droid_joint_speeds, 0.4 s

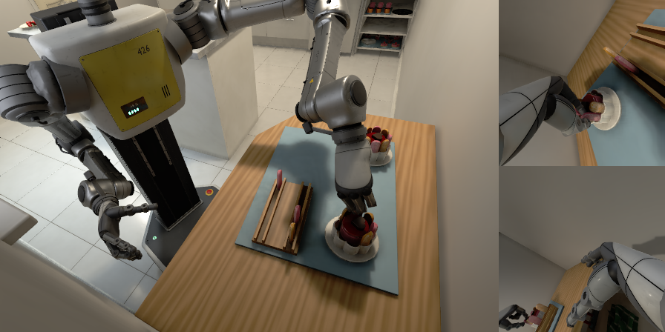R joints -49 0 -16 135 -43 2 130, 357 -225 906, 81 59 4, 59 -81 -6, 104, tips 9 -10 133, 25 112 135, 7 113 135, -11 113 131. L joints 92 55 -102 105 54 -33 23, 729 119 949, 36 21 -91, -45 89 3, 2, tips 16 -37 134, 17 -62 136, 7 -48 74, -11 -45 66. Torso joints 680. Base. Camera 796 -245 1420, -52 46 -72, 73 67 -9

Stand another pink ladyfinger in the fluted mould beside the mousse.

[0.00, 0.00, 0.00, 0.00, 0.00, 0.00, 0.00, 0.00, 0.000, 0.000, 0.000, 0.000, 0.000, 0.000, 0.000, 0.000, 0.000, 0.000, 0.000, 0.000, 0.00, 0.00, 0.00, 0.00, 0.00, 0.00, 0.00, 0.95, -0.001, 0.006, 0.000, -0.001, -0.010, 0.001, 0.000, 0.000, 0.000, 0.000, 0.000, 0.000, 0.000, 0.000, 0.000, 0.000]
